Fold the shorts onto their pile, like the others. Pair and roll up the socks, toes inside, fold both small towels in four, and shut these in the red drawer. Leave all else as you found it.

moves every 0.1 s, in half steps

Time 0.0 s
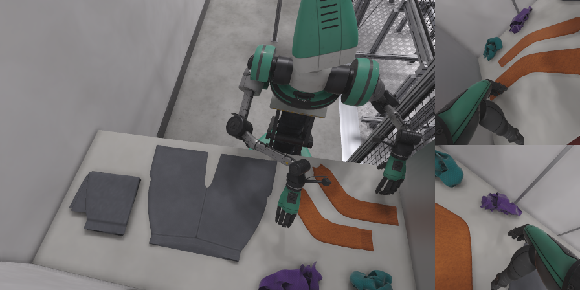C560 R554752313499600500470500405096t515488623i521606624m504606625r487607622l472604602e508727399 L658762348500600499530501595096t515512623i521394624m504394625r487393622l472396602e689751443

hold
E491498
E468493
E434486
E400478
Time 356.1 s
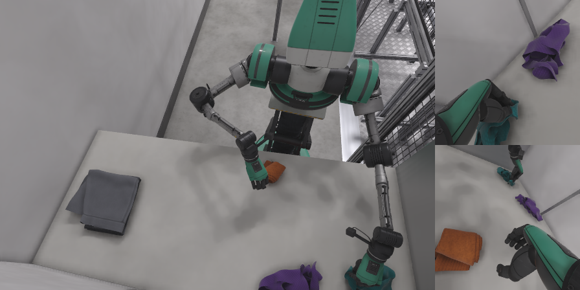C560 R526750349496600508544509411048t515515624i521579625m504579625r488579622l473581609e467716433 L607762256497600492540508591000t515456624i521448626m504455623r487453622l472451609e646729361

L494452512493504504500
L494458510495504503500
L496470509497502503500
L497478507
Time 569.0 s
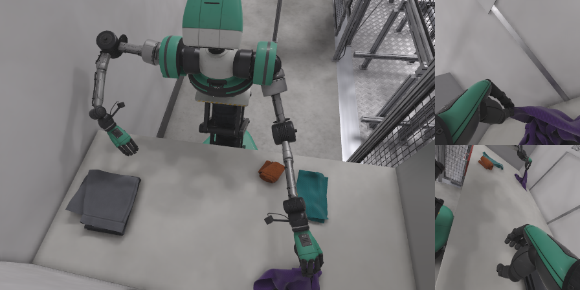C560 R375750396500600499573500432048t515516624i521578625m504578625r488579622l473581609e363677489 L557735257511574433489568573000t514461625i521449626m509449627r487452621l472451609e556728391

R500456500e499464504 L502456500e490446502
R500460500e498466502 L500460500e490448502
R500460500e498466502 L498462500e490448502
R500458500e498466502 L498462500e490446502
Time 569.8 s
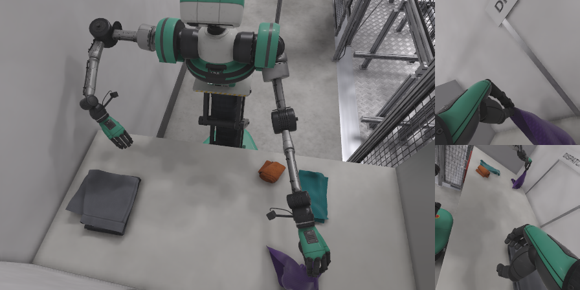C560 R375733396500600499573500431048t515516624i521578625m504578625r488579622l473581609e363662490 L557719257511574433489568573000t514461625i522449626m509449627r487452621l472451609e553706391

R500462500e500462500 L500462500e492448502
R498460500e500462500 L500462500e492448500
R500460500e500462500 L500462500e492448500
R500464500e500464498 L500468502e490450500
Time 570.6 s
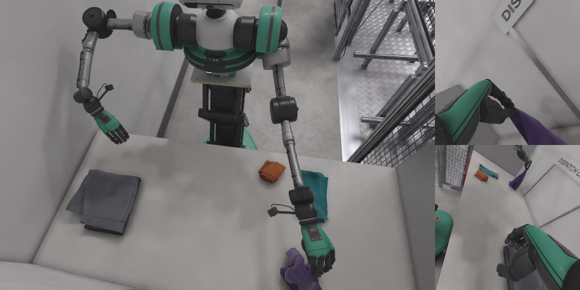C560 R375723396500600500573500432048t515516624i521578625m504578625r488579622l473581609e363650489 L557709257511574433489567573000t515461625i522449626m509448627r487452621l472451609e549689391

hold
hold
hold
hold
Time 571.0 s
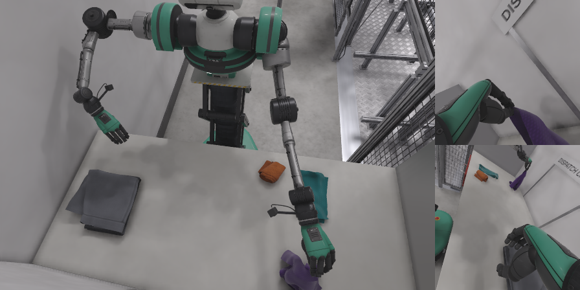C560 R375723396500600499573500432048t515516624i521578625m504578625r488579622l473581609e363650489 L557709257511574433489567573000t515461625i522449626m509448627r487452621l472451609e549689391

hold
hold
Lt506459477
hold
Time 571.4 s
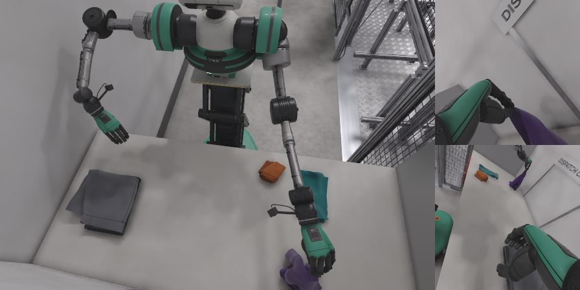C560 R375723396500600499573500432048t515516624i521578625m504578625r488579622l473581609e363650490 L557709257511574433489567573000t515461625i522449626m509448627r487452621l472451609e549689391

hold
hold
hold
hold
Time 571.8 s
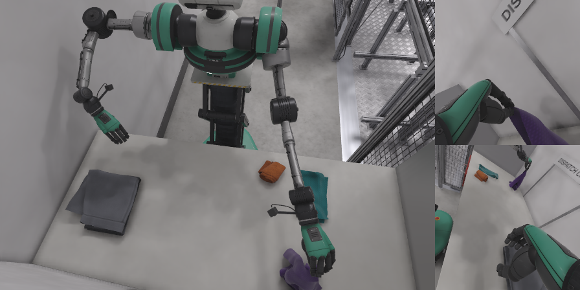C560 R375722396500600499573500432048t515516624i521578625m504578625r488579622l473581609e363650490 L557709257511574433489567573000t515461625i522449626m509448627r487452621l472451609e549689391

hold
hold
hold
hold
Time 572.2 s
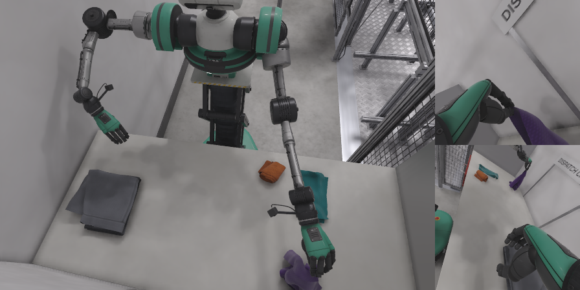C560 R375722396500600499573500432048t515516624i521578625m504578625r488579622l473581609e363650490 L557709257511574433489567573000t515461625i522449626m509448627r487452621l472451609e549689391

hold
hold
hold
hold
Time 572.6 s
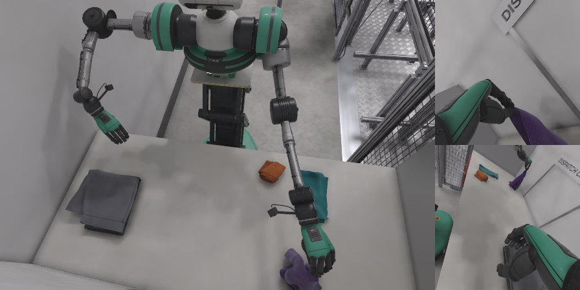C560 R375722396500600499573500432048t515516624i521578625m504578625r488579622l473581609e363650490 L557709257511574433489567573000t515461625i522449626m509448627r487452621l472451609e549689391

R505496495500502498500 L497486507
R510494488500504498500 L492472514502502500500
R515490481498506498500 L488458521502506500500
R518488476495508497500 L485448525500508502500
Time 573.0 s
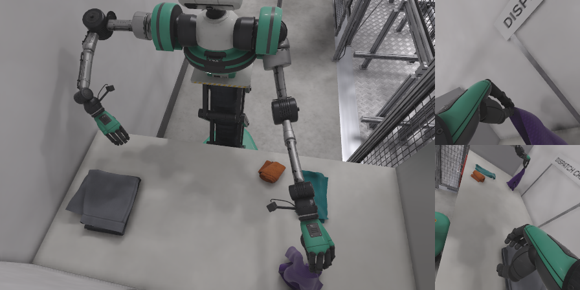C560 R377721393501600499571498429048t515516624i521578625m504578625r488579622l473581609e362651489 L556703260509574434491567574000t515461625i522449626m509448627r487452621l472451609e551693394

R521486471495508497500 L481442530500508502500
R521486471495510497500 L478440531500508500500
R521486473495510497500 L478442531500508500500
R523486473495510495500 L475444529500508500500
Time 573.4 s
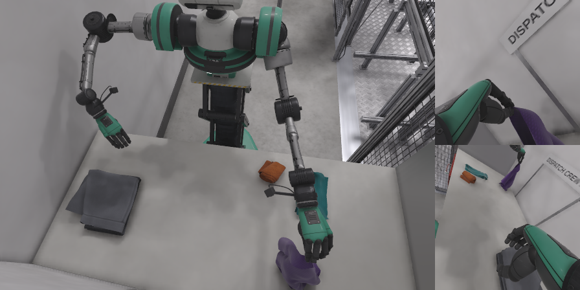C560 R381719387503600495566494425048t515516624i521578625m504578625r488579622l473581609e362653487 L551691267505574433494567574000t515461625i522449626m509448627r487452621l472451609e555697397

R524486475495508495500 L474444532500508502500
R524488475495508497500 L474444532500510500500
R526488475495510497500 L472446534502510500500
R528488476495510497500 L470448534502508500500
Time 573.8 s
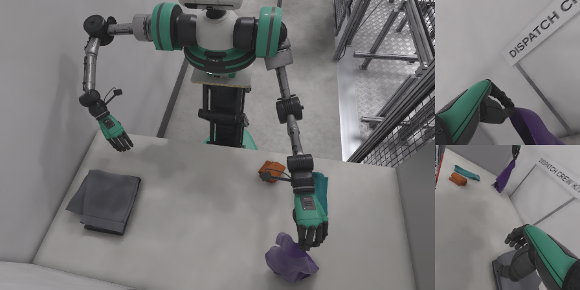C560 R387716381506599492560490421048t515516624i521578625m504578625r488579622l473581609e362656485 L545679274501574433499567574000t515461625i522449626m509448627r487452621l472451609e557698398

R528486478495510497500 L468450535500508502500
R528486478495510495500 L467452537500510502500
R528486478495510495500 L465454538500514500500
R529486480495510497500 L465454538500516500500
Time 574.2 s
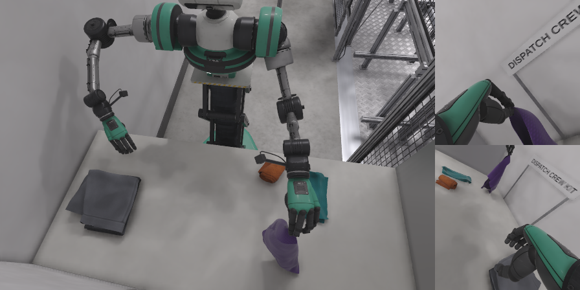C560 R393714377508599488554486417048t515516624i521578625m504578625r488579622l473581609e362658483 L538670281496574433505567574000t515461625i522449626m509448627r487452621l472451609e558699399

R531486482493508495500 L463456538500516500500
R532488486493508495500 L463458538500514502500
R530490488491504494500 L460458536502514502500
R530488488488502492500 L458458537502516500500
